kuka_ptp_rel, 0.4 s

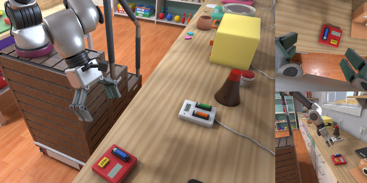R joints -66 33 95 12 27 -23, 574 528 951, 8 43 -90, 98 -17 1, 112. Camera 960 822 1398, -71 -32 -63, -42 91 0

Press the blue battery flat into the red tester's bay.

END
